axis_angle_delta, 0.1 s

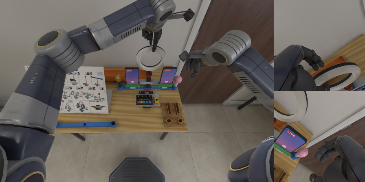R 496 -250 395, 0 -10 -99, 100 1 0, 32, tips 15 23 124, 24 71 125, 6 71 125, -10 40 66, -21 39 59. L 608 -80 454, 0 0 -100, -100 -1 0, 38, tips 15 -20 124, 24 -73 125, 6 -73 125, -10 -40 66, -22 -39 59. Base. Head 0 55. Camera 106 -2 803, 57 0 -82, 0 -100 0

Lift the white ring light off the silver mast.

right position: 0.0 0.0 0.0; thumb: 0.0 0.0 0.0; index: 0.0 0.0 -0.1; middle: 0.0 0.0 0.0; ring: 0.0 0.0 0.0; little: 0.0 0.0 0.1
left position: 0.2 0.1 -1.3; rotation: -0.62 -0.78 0.09 0.1; gripper: 3.0; thumb: 0.0 -0.4 0.0; index: 0.0 0.5 0.0; middle: 0.0 0.4 0.0; ring: 0.0 0.0 0.0; little: 0.0 0.0 0.0
base: 0.0 0.0 0.0
